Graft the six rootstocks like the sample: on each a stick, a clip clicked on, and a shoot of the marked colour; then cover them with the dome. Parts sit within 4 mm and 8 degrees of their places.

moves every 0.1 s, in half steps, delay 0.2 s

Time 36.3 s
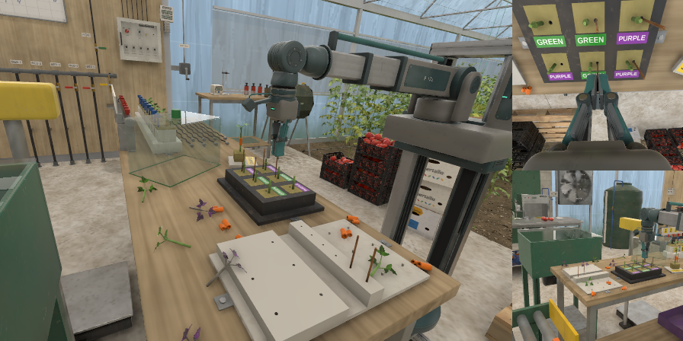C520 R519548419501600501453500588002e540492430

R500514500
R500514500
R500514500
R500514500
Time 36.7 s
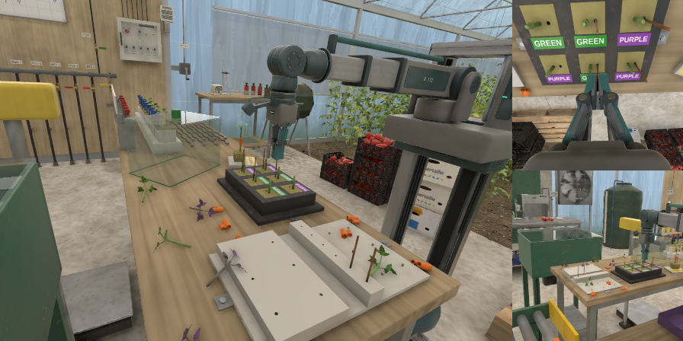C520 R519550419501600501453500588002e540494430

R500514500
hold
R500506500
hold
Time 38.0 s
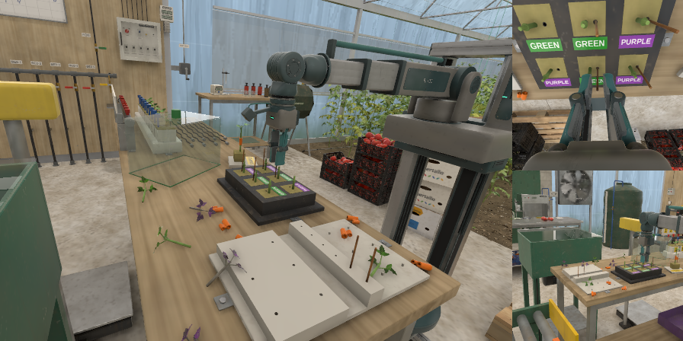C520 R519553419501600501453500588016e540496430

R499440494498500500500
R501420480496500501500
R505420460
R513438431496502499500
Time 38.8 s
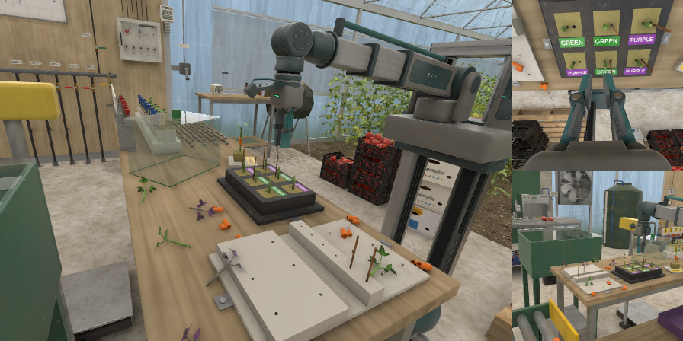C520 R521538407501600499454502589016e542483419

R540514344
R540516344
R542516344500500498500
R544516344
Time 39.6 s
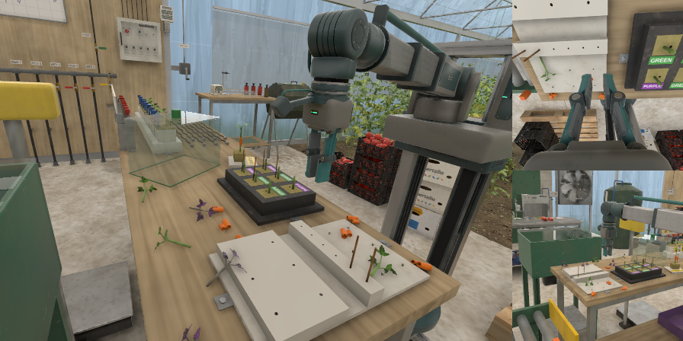C520 R534542359501600500454501589016e552487374

R543532386500500502500
R530526423
R517516458
hold
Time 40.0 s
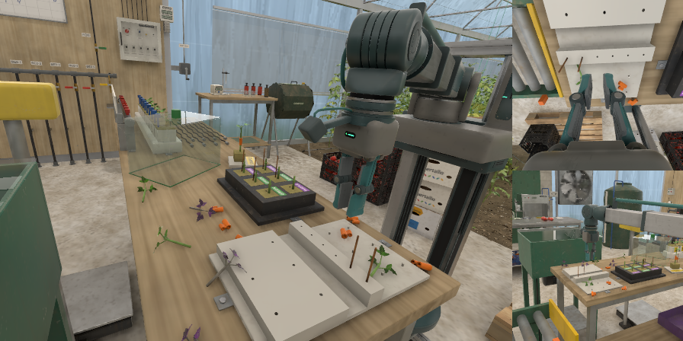C520 R541546340500600500454500589016e557490360

hold
hold
hold
R500518502500498500500
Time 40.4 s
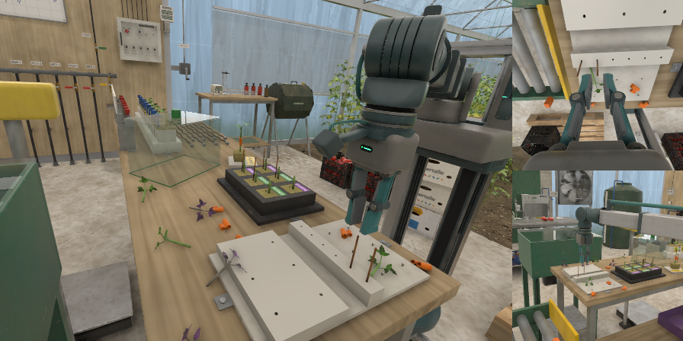C520 R543548335500600500454500589016e559491355

R500536502
R500552502
R500554502
R500540500
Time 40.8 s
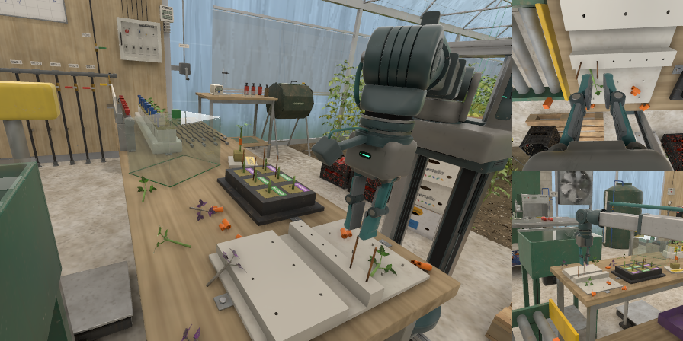C520 R543552335500600500453500588016e559495355

hold
hold
R500502500500500500484
hold
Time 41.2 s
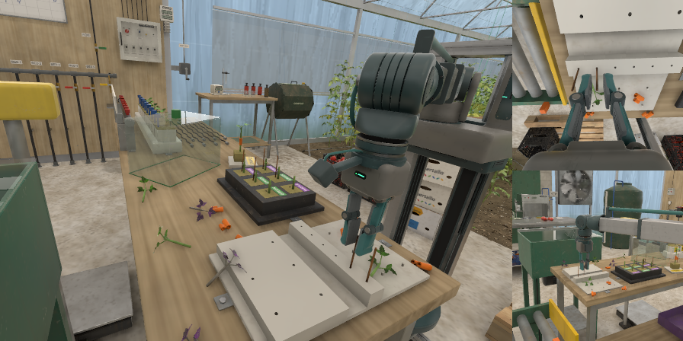C520 R543557335500600500453500588016e559500355

hold
hold
hold
hold
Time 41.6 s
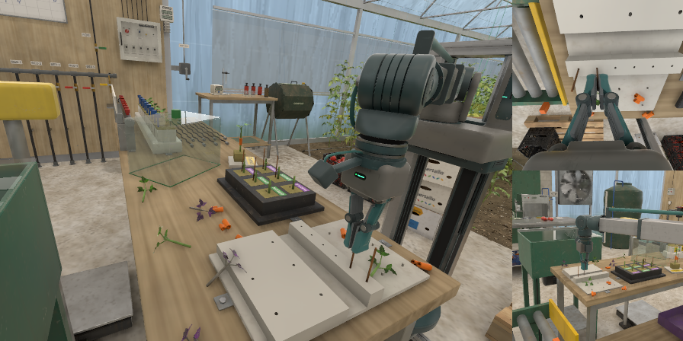C520 R543557335500600500453500588002e559500355

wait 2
R500474500
R500450500
R498430502
R495424507
R485428520500500502500
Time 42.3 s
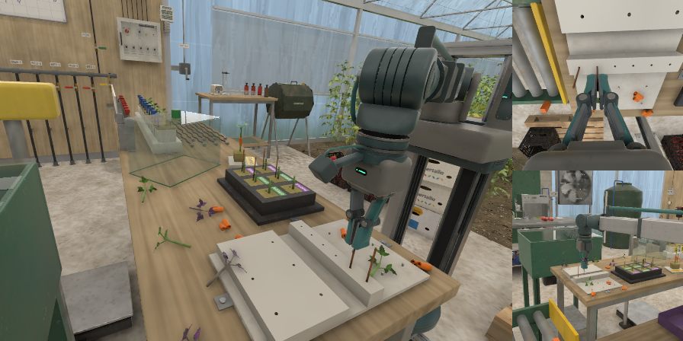C520 R543553335500600500453500588002e559495355

R475434539499500504500
R458448563499502508500
R441460585499502510500
R426478606501502510500
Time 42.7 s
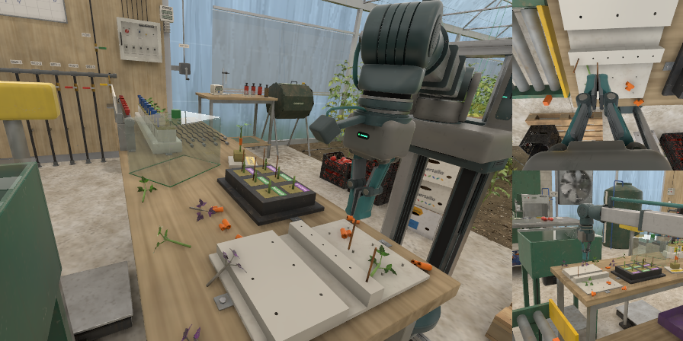C520 R540541339499600500453500588002e557485360

R417490616502504512500
R410500622504504513500
R408506625506506513500
R410508626507504511500
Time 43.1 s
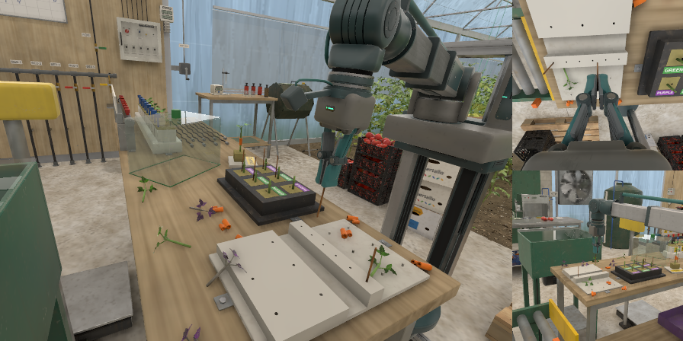C520 R531538353494600499454498589002e551483371

R415510626505504509500
R434512625504502501500
R454516623501498492500
R481524615499494480500
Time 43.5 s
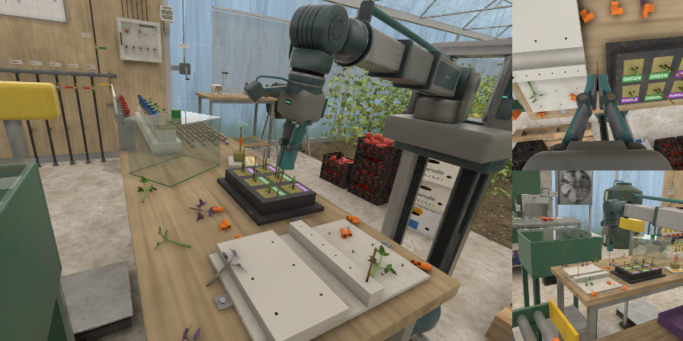C520 R514539375488599503457492590002e540485391

R501528601495492473500
R510522568497494477500
R507514537
hold
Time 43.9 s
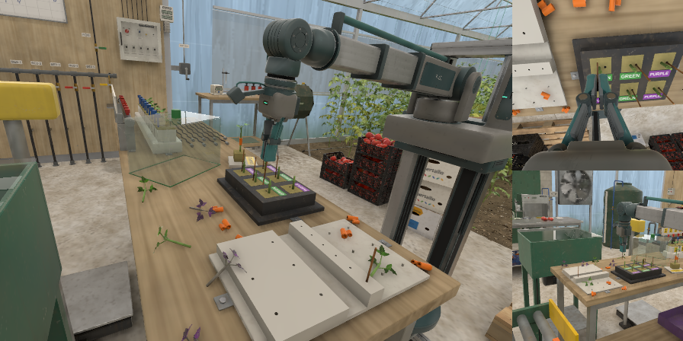C520 R511542393498600501454498589002e533487407

R501502504
hold
hold
hold
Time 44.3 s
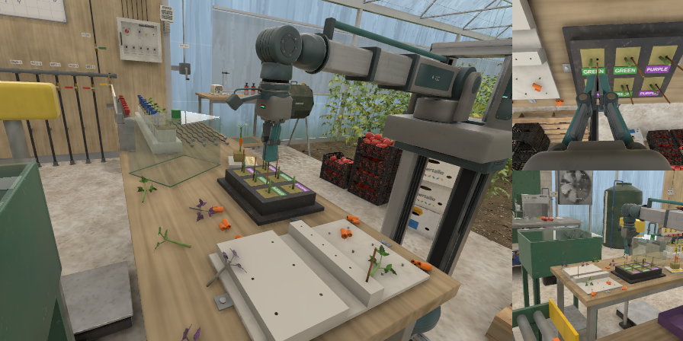C520 R511544396502600501453500588002e532488408

R500504500
R500508500
R500512500
R500514500
R500514500
R500514500
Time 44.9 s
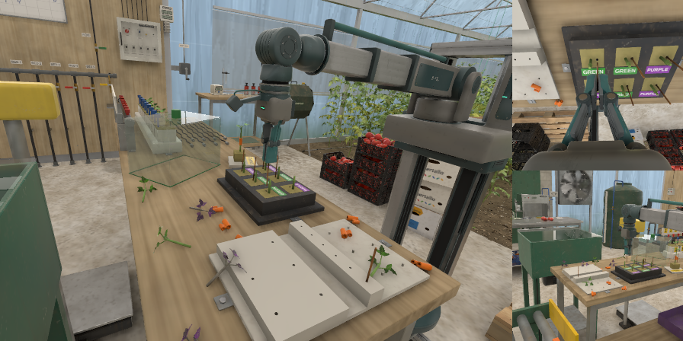C520 R512545396502600501453500588002e532489408

R500514500
R500516500
R500516500
R500516500
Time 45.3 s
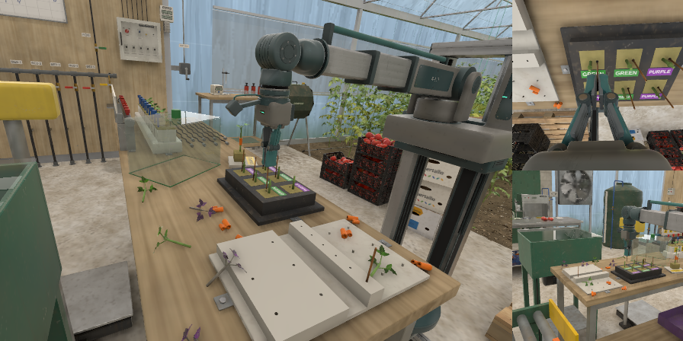C520 R511547396501600501453500588002e532491408

R500514500
R500514500
R500514500
R500514500
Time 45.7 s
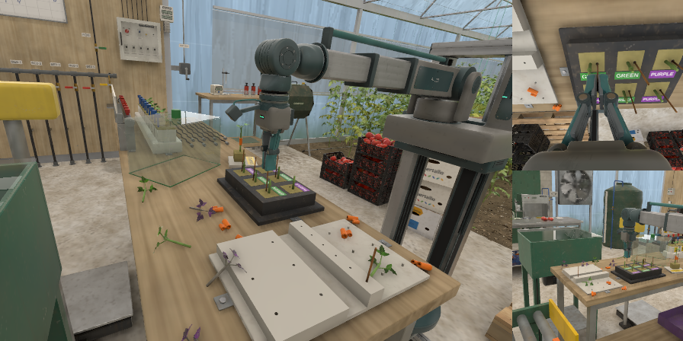C520 R511550396502600501453500588002e532493408

R500514500
R500512500
R500510500
hold
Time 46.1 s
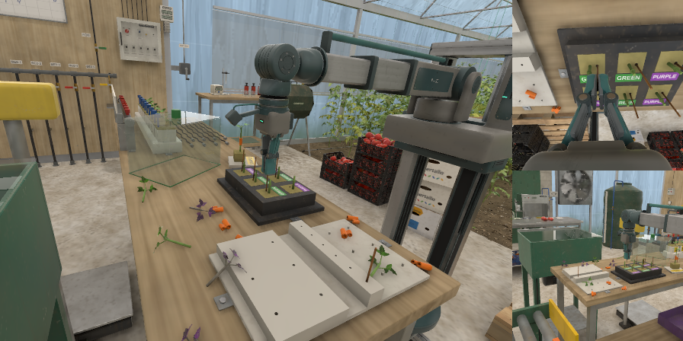C520 R511552396502600501453500588002e532495408

hold
hold
hold
R500500500500500500510
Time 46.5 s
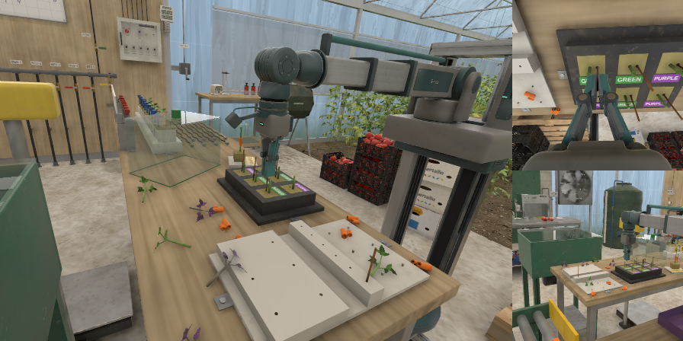C520 R511553396501600501453500588002e532496408

hold
hold
hold
hold
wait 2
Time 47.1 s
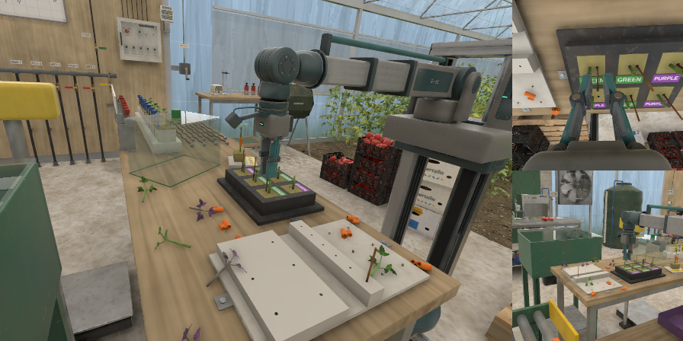C520 R511553396501600501453500588016e532496408

hold
R498470498500502500500
R499442494
R500418482
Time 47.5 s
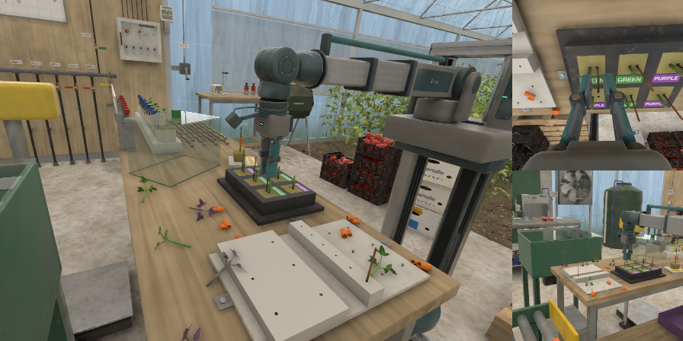C520 R511552396502600501454500589016e532495408

R506412467500502500500
R517422444
R530438421502502500500
R547460397500502502500
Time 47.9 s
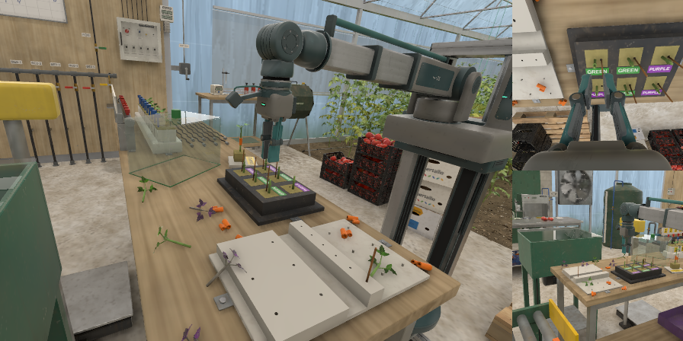C520 R512539391501600501455500589016e532484404

R558482380
R567496369
R570502364
R572504362
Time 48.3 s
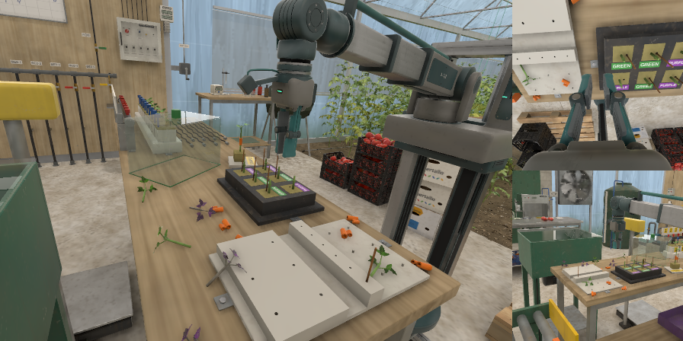C520 R521534374500600501455499589016e540480389

R574506362498498502500
R574506364
R571510366
R568522374
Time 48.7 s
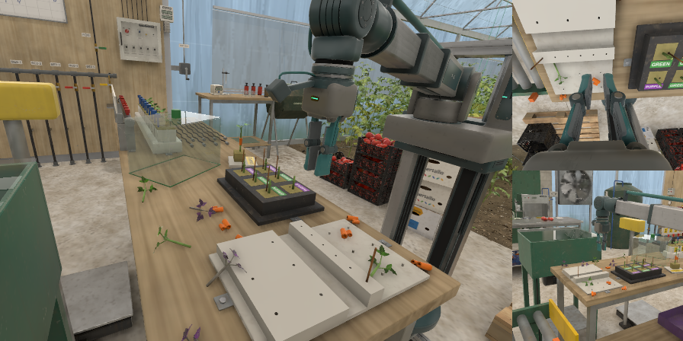C520 R532535352500600501455499589016e550480370

R563538385
R556558406498498498500
R545570429
R530558457
